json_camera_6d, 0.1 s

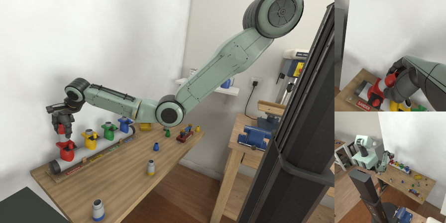R -463 95 713, -13 91 39, -81 -32 49, 32, tips 19 31 148, 31 85 150, 7 80 150, -13 52 67. Base. Camera 610, 10 -92 -38
{"arm": {"position": [-0.463, 0.095, 0.713], "rotation": [-0.574, 0.254, -0.779, -0.809, -0.323, 0.491], "gripper": 0.032, "thumb": [0.019, 0.031, 0.148], "index": [0.031, 0.085, 0.150], "middle": [0.007, 0.080, 0.150], "ring": [-0.013, 0.052, 0.067]}, "base": [0.000, 0.000, 0.000]}

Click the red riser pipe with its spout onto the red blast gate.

{"arm": {"position": [-0.462, 0.085, 0.709], "rotation": [-0.573, 0.254, -0.779, -0.809, -0.323, 0.490], "gripper": 0.048, "thumb": [0.020, 0.023, 0.148], "index": [0.031, 0.091, 0.150], "middle": [0.008, 0.090, 0.150], "ring": [-0.013, 0.049, 0.074]}, "base": [0.000, 0.000, 0.000]}
